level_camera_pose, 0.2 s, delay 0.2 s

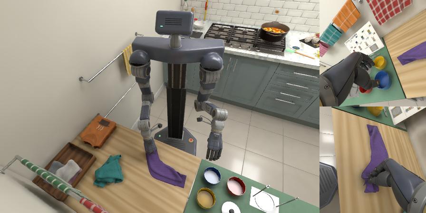R -113 1068 541, -9 97 23, 35 24 -90, 0, tips 15 39 126, 21 53 126, 5 51 127, -13 47 121, -28 49 110. L 234 896 417, -6 98 -17, 27 18 95, 47, tips 15 -16 125, 21 -78 125, 4 -78 125, -13 -78 122, -28 -80 109. Base. Camera 1899, -4 75 66, 100 6 0
R472767385491597523535524410000t500500500i500500500m500500500r500500500l500500500 L558724354494598483527518595047t500500500i500500500m500500500r500500500l500500500 B500500500

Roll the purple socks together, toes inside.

R473765381486591539533541415000t502526491i498486495m500491496 Lt500501500r500501499l499501500
